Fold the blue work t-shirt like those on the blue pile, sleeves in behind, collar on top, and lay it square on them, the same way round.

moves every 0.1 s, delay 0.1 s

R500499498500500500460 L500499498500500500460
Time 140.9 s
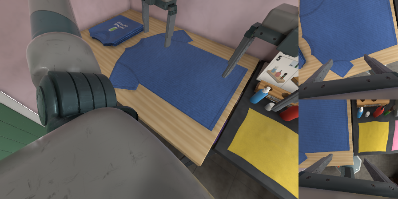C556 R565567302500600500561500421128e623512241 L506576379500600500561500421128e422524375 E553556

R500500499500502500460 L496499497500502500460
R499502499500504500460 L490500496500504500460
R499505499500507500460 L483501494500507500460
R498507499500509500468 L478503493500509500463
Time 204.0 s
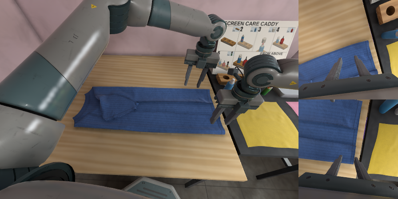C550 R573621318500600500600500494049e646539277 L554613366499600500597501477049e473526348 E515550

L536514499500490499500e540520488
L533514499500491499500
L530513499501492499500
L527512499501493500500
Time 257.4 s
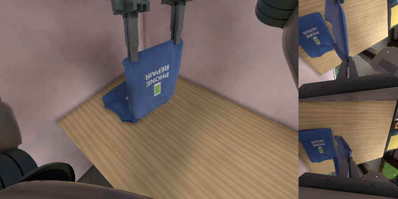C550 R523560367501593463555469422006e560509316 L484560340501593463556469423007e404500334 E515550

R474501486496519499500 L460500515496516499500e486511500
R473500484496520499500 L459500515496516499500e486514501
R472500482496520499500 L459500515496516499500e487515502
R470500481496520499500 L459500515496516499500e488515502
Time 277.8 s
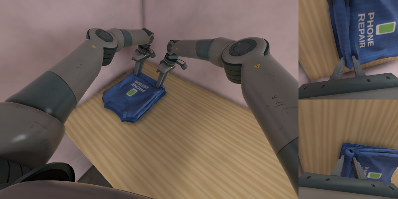C550 R514645399476597502438486423032e565551324 L477645429475597502438486423031e455556354 E515550

R505497503506499495500e501499500 L504496503506500495500
R506497505507500495500e503500500 L506497504507500494500
R508497507508500495500e503500501 L507497506507500494500
R508497508508500494500e502499499 L508497507508500494500
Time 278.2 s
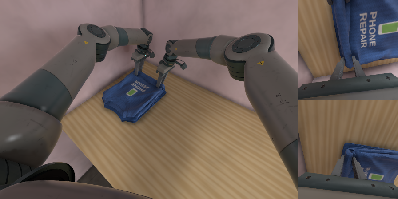C550 R515644401480598508438494422032e566548324 L478644431480598508438494422031e449553355 E515550

R509498509508500494500e500499499 L508498508508500494500
R510499510509500493500e498501501 L510499509508500493500
R511499511509500493500e498502501 L510499511509500493500
R511499511509500493500e499502500 L511499512509500493500
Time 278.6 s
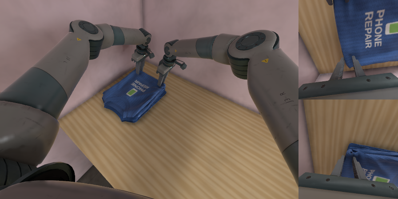C550 R518644404487598516438505422032e567546324 L481644434486598517438505422031e444551355 E515550

R511499511509500493500e498502500 L511499511509500493500
R510499509508500494500e498504501 L510498509508500493500
R508496508507500495500e498503501 L508495507507500494500
R506493505e502505500 L506492505
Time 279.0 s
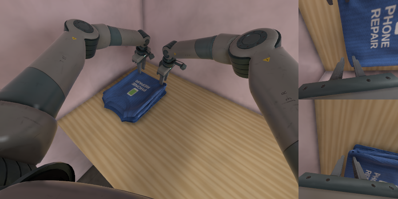C550 R521644408494596526439517423032e567545324 L484645438494596526439517423031e440550355 E515550

R505487504503500498500e503503500 L505486504503500498500
R505482502502500498500e503498499 L504482502502500498500
R503477502502500498500e501494499 L503477501
R502476501e499491499 L502477500502500499500
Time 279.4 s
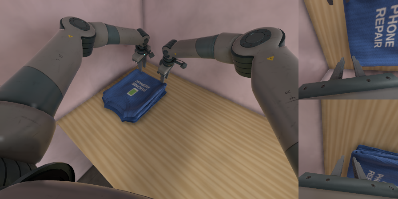C550 R523642410497595530439522424032e569544324 L486641440497595530439522424031e438548355 E515550

R501482499e500495499 L501481500
R501490499501500500500
hold
hold
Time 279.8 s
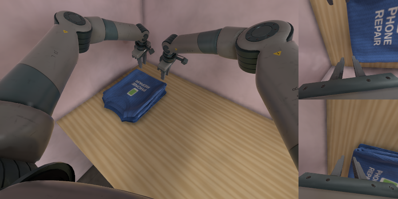C550 R523636411499595531440524424032e570541324 L486636440498595532440524424031e437545355 E515550

hold
hold
R503499501 L503499501
R506500504 L506500504
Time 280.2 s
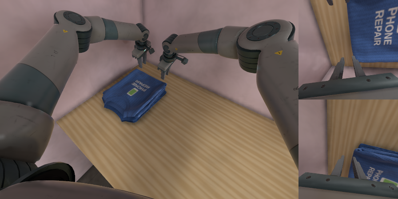C550 R523635411499595531440524424032e570541323 L486635440498595531440524424031e437544355 E515550

R509502507 L509502507501500499500
R509503508501500499500 L509503509
R509505508 L509505508
R507506507 L508505507
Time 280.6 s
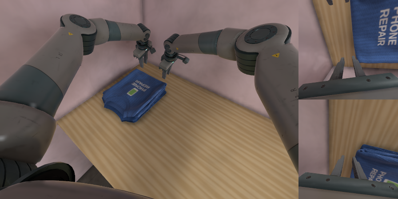C550 R526636413499595532440525424032e569542323 L488636443499595532440525424031e440547355 E515550

R507507506 L506507505501501499500
R505509504501500500500 L505510504
R504513503 L504514503
R503518501 L503517502501500500500
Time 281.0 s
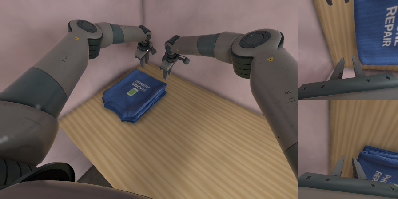C550 R528639416500595532440526424032e569546324 L490639445500595532439526425031e444550355 E515550

R503519501 L502518501
R502518500 L502517499
R501514498 L501513498
R499509496 L499509496500500501500
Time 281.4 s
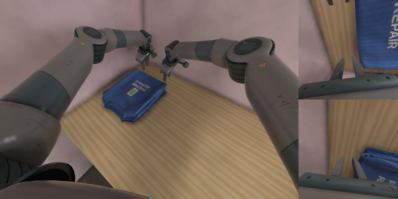C550 R528645416499595532440526424032e567550324 L491645446500595533440526425031e446555355 E515550

R498504495500501501500 L497504494499500501500
R496502492499500501500 L496502492e503502500
R496501492 L495501491499500501500
R495500492499500501500 L495499491499500501500
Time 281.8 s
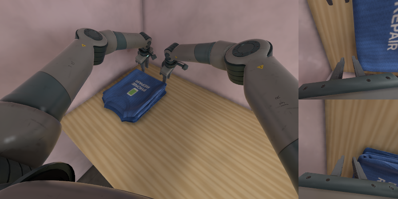C550 R527648415499595532439525424032e567552324 L490648445499595532439525424031e446557355 E515550

R496499492499500501500 L496498492
R496498493 L496498492499500501500
R497498493499500501500 L496499493
R497498494 L496499493499500501500
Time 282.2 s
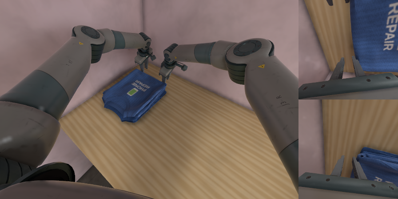C550 R526648413498595531439524424032e568551324 L489648443498595531439524424031e444555355 E515550

R497499494499500501500 L496499494
R497499494 L497498494499500501500
R497499494499500501500 L497498494
R497499494 L498498494499500501500
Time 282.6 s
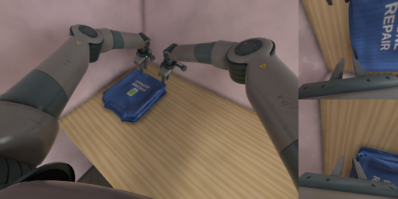C550 R525648412497595530439522424032e568551324 L487648442498595530439522424031e443554355 E515550

R498498495 L498498495
R498498495 L498498495
hold
R500499497
